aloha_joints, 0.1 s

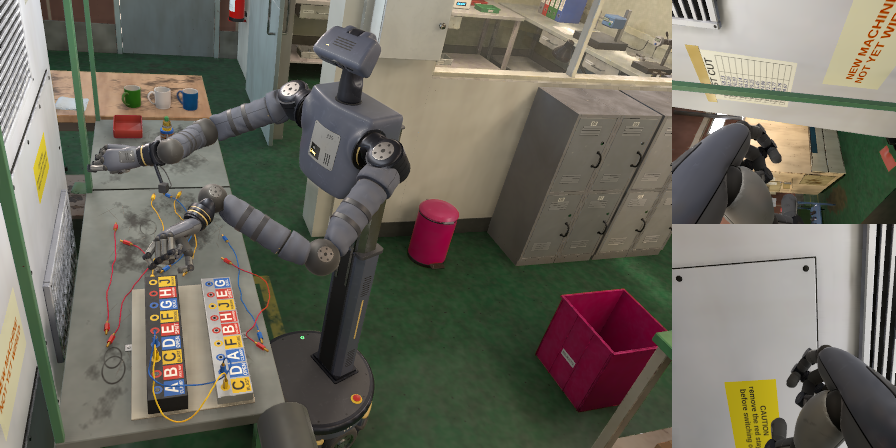R joints 56 34 -54 96 -9 -88 23, 677 -306 374, 28 -74 -61, 94 9 32, 22, tips 17 21 106, 17 73 108, 6 43 74, -10 40 66, -21 39 60. L joints 55 18 -50 89 -16 -89 18, 696 206 374, 33 70 -63, -94 15 -32, 23, tips 17 -21 107, 17 -73 107, 6 -43 74, -10 -40 66, -21 -39 60. Torso joints 901. Base. Camera 1098 1163 1237, -57 -61 -55, -79 60 14
[0.955, 0.317, -0.878, 1.549, -0.287, -1.549, 0.322, 0.24, 0.017, -0.021, 0.107, 0.017, -0.073, 0.107, 0.006, -0.043, 0.074, -0.010, -0.040, 0.066, -0.021, -0.039, 0.060, 0.970, 0.589, -0.943, 1.667, -0.163, -1.543, 0.406, 0.23, 0.017, 0.021, 0.106, 0.017, 0.073, 0.108, 0.006, 0.043, 0.074, -0.010, 0.040, 0.066, -0.021, 0.039, 0.060, 0.901, 0.000, 0.000, 0.000]

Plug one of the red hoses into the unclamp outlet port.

[0.954, 0.320, -0.877, 1.551, -0.286, -1.549, 0.322, 0.23, 0.017, -0.020, 0.106, 0.017, -0.073, 0.107, 0.006, -0.043, 0.074, -0.010, -0.040, 0.066, -0.021, -0.039, 0.060, 0.970, 0.588, -0.944, 1.669, -0.163, -1.545, 0.406, 0.23, 0.016, 0.020, 0.106, 0.016, 0.073, 0.108, 0.006, 0.043, 0.074, -0.010, 0.040, 0.066, -0.021, 0.039, 0.060, 0.901, 0.000, 0.000, -0.001]
